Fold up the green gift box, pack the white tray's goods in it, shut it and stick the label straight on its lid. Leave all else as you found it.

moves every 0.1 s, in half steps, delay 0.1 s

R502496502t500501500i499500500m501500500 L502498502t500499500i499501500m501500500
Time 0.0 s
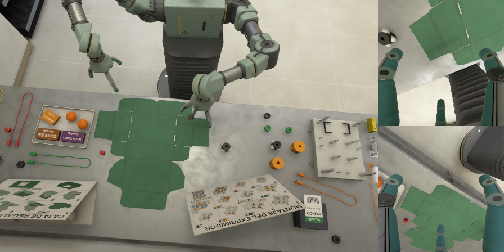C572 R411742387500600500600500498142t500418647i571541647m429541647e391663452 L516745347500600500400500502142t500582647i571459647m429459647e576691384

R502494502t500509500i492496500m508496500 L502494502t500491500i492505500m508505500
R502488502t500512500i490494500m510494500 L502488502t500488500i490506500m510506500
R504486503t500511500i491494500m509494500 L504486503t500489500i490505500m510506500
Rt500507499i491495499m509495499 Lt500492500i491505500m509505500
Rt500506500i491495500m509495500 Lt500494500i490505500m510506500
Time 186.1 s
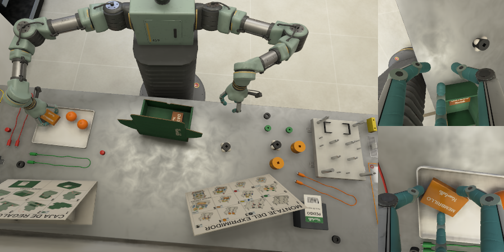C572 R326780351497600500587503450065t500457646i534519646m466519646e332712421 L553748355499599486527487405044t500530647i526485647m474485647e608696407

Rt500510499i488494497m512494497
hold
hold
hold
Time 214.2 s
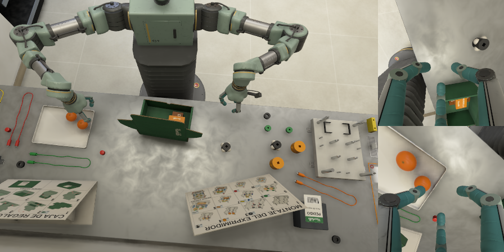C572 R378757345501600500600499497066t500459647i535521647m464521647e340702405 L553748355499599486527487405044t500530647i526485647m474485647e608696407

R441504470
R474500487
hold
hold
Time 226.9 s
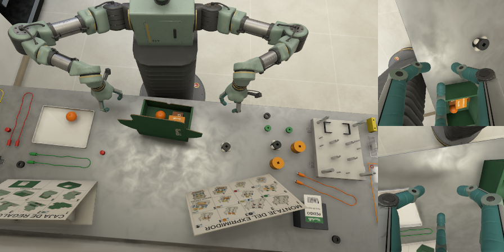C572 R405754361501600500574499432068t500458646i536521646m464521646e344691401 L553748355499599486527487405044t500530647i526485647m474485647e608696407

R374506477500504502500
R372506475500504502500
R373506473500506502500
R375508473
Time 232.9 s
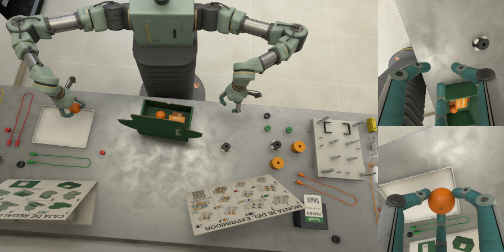C572 R377754352499600500561500421046t500470646i527516646m473516646e338696409 L552748355499599486527487405044t500530647i526485647m474485647e608696407

R630498513500520498500
R628498511500518498500
R625498506500518498500
R618498499500514498500e574458423
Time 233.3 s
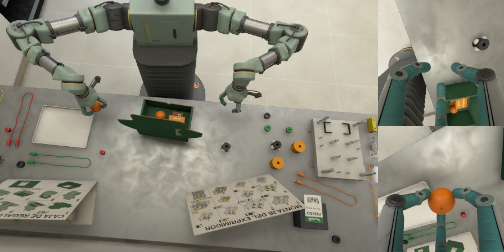C572 R401754354499600500552500414046t500470646i527516646m473516646e348689396 L553748355499599486527487405044t500530647i526485647m474485647e608696407

R614498490498512498500
R609496485498510500500
R606496480498510500500
R606496478500508498500
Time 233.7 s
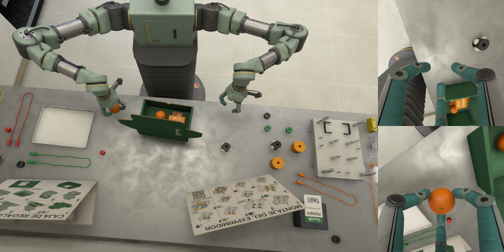C572 R422754352499600500545500410046t500470646i527516646m473516646e363682383 L553748355499599486527487405044t500530647i526485647m474485647e608696407

R604498478500508498500
R604498480500508498500
R604496480500508500500
R606496480498508500500
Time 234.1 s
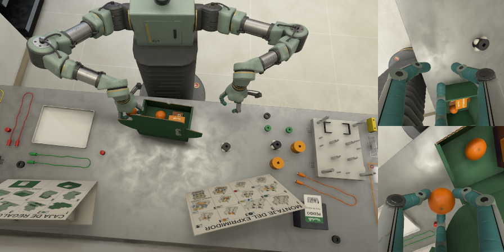C572 R441755347500600500540500408046t500470646i527516646m473516646e380679372 L553748355499599486527487405044t500530647i526485647m474485647e608696407

R600496479498508500500
R566498486
R529498496
hold
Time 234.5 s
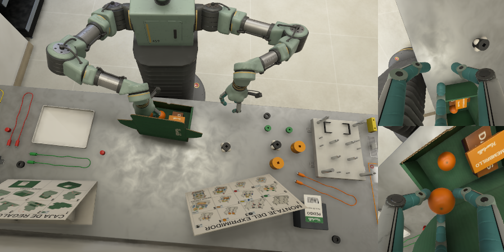C572 R457754343499600500536500407046t500470646i527516646m473516646e394677367 L553748355499599486527487405044t500530647i526485647m474485647e608696407

hold
hold
R498498502500500498500
hold
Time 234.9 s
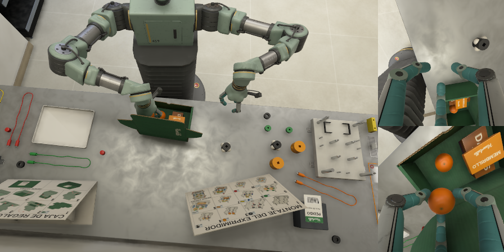C572 R457754343500600500536500407046t500470646i527516646m473516646e393677367 L553748355499599486527487405044t500530647i526485647m474485647e608696407

R498518502
R498556502
R497592504
R498606502
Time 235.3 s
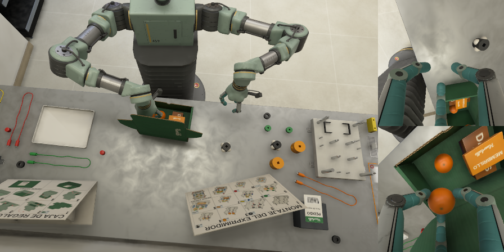C572 R457761343500600500535500407046t500470646i527516646m473516646e393683365 L553748355499599486527487405044t500530647i526485647m474485647e608696407

R498592502
R497562504
R499532504
R497514504
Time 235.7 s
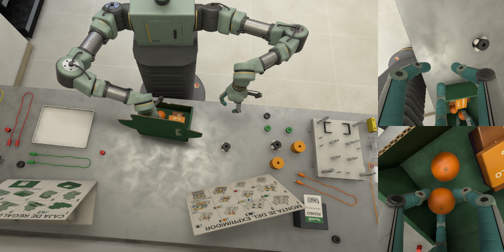C572 R457776343500600500536500407046t500470646i527516646m473516646e394692362 L553748355499599486527487405044t500530647i526485647m474485647e608696407

R498506502
R498504502i490493496m510495497
R498504502
R498504502
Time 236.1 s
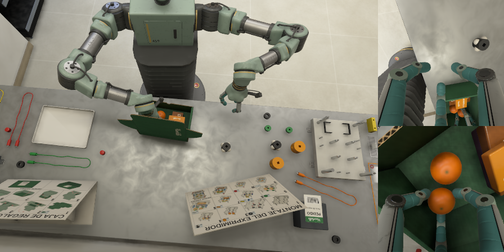C572 R457778343500600500536500407046t500470646i527516646m473516646e394693362 L553748355499599486527487405044t500530647i526485647m474485647e608696407

R498504502
R500502502
R499502504
R497502504
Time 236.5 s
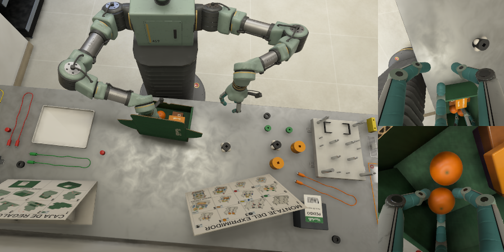C572 R457779343500600500536500407046t500470646i528515646m473516646e394694361 L553748355499599486527487405044t500530647i526485647m474485647e608696407

R498504502t500504499i495497499m505497499
Rt500501500i499500500m501500500
R498498502t500499500i501501500m499501500
Rt500497500i502501500m498501500
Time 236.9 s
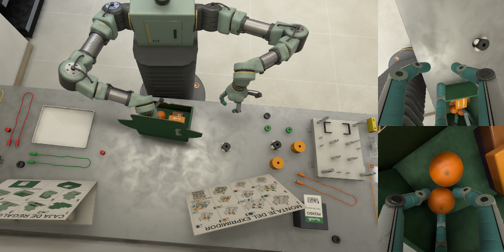C572 R457780343500600500536500407048t500469647i528516647m472517646e394695361 L553748355499599486527487405044t500530647i526485647m474485647e608696407

Rt500497500i503501500m497501500
hold
Ri501501500
Rt500498500
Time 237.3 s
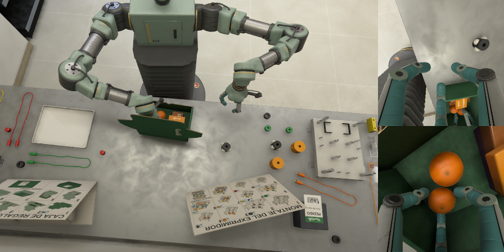C572 R457780343500600500536500407055t500465647i531518647m469518647e394694361 L553748355499599486527487405044t500530647i526485647m474485647e608696407

Rt500498500
Rt500498500
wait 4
R500472502
R500428502
R497390504
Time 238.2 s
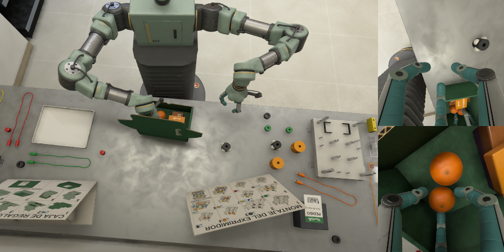C572 R457775343500600500536500407056t500464647i531518647m469518647e394691362 L553748355499599486527487405044t500530647i526485647m474485647e608696407

R497376506500498500500
R492394511500490500500t500503499i497498499m503498499
R485428515500478500500t500506499i492496498m507495498e482472517
R477464522500468500500t500502500i498499500m502499500
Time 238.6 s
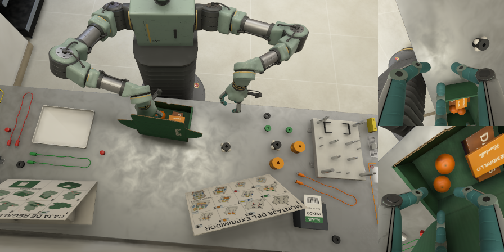C572 R456756345500600500541500409049t500467646i528516646m472516646e392679367 L553748355499599486527487405044t500530647i526485647m474485647e608696407

R472486527500460500500t500499501i502501501m498501501
R472496529500456500500
R471498531500454500500
R471498531500456502500t500499500
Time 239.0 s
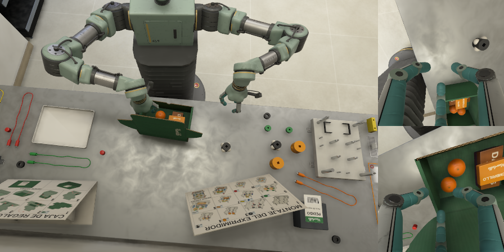C572 R452755349501600500564499423052t500466647i530517647m471517647e385681369 L553748355499599486527487405044t500530647i526485647m474485647e608696407

R471498531500456502500
R471498531500456500500
R471498531500456500500
R471498531500456500500
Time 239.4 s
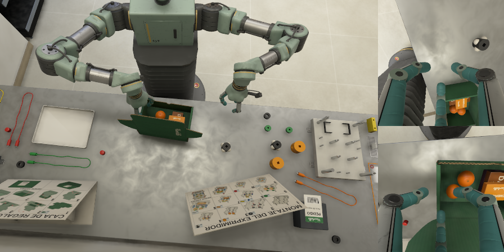C572 R447755355500600500583500444053t500465647i530517647m470517647e379683371 L553748355499599486527487405044t500530647i526485647m474485647e608696407

R471498531500454500500
R471498531502454500500
R471498531500456500500
R474498528500462500500
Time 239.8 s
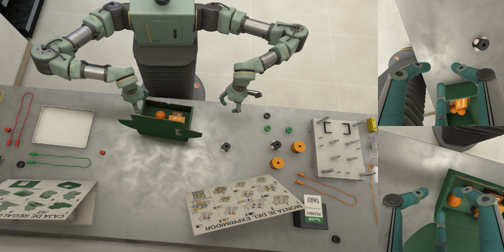C572 R442755360500600500595500470053t500465647i530517647m470517647e373686373 L553748355499599486527487405044t500530647i526485647m474485647e608696407

R480498520500470500500
R487498512500482500500
R495498507
hold
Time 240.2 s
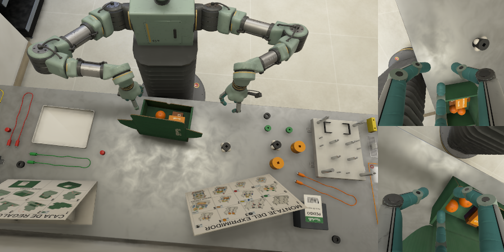C572 R439755363501600500599499484053t500465647i530517647m470517647e370688375 L553748355499599486527487405044t500530647i526485647m474485647e608696407

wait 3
R497500504
R495500503
hold
hold
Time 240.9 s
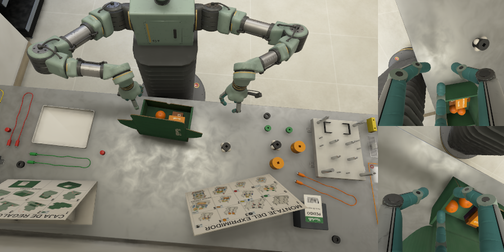C572 R439755363500600500599500484053t500465647i530517647m470517647e370688375 L553748355499599486527487405044t500530647i526485647m474485647e608696407

hold
hold
R498490502e501502496 L500490502e499494496
R498480502e501490496 L500480502e499482496
R498466502e503474496 L498464502e499468496
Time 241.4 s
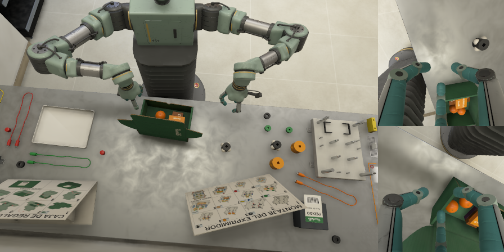C572 R439754363500600500599500484053t500465647i530517647m470517647e370687375 L553746355499599486527487405044t500530647i526485647m474485647e608694407

R499454504500500500500e502458498 L497452504e497456495
R499442504e502448500 L497440504e497448495
R500434502e504442501 L500434502e496442497
R500438502e502446500 L500438502e497446495
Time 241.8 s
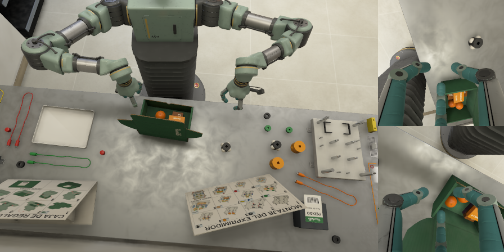C572 R439744363500600500599500484053t500465647i530517647m470517647e370677375 L553737355499599486527487405044t500530647i526485647m474485647e608685407

R500446502e502452498 L498446502e497450495
R498452502e500458498 L498452502e499454496
R498452502e500456498 L498452502e499454496
R498450502e500454498 L499448504e499452496
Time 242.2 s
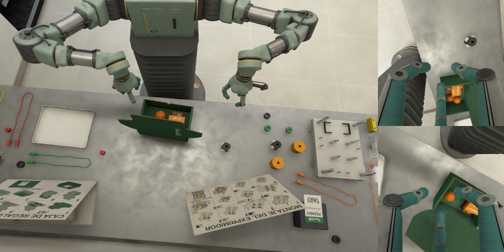C572 R439735363500600500599500484053t500465647i530517647m470517647e370668375 L553727355499599486527487405044t500530647i526485647m474485647e608676407

R499446504e502450498 L499444504e499448496
R499446504e503452496 L497446504e499448496
R499448504e503452496 L497446504e497448495
R498450502e501454496 L498448502e497450495
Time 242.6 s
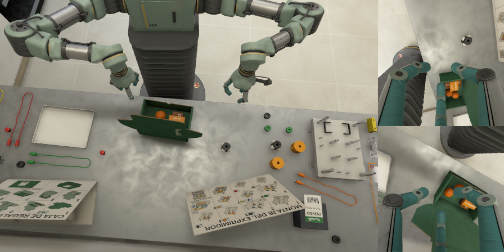C572 R439725363500600500599500484053t500465647i530517647m470517647e370659375 L553718355499599486527487405044t500530647i526485647m474485647e608666407

R498448502e500452498 L498448502e499450496
R498448502e500452498 L498448502e499450496
R498454502e501456496 L499452504e499452496
R497466504e501466494 L499464504e499460496
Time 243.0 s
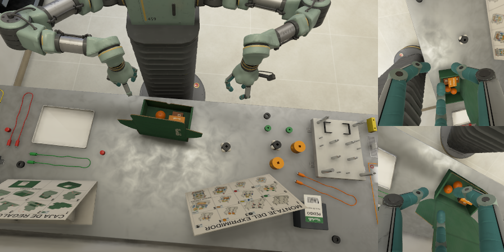C572 R439716363500600500599500484053t500465647i530517647m470517647e370649375 L553708355499599486527487405044t500530647i526485647m474485647e608657407

R499480504 L499480504
L498492502
hold
R498496502
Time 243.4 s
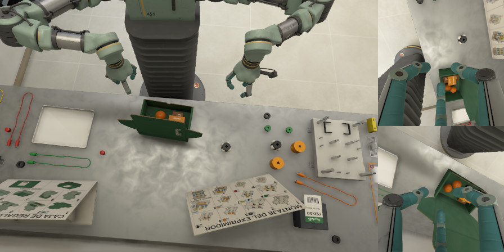C572 R439714363500600500599500484053t500465647i530517647m470517647e370647375 L553707355499599487527487405044t500530647i526485647m474485647e608654407

hold
hold
hold
R498496502
R498496500 B499501499
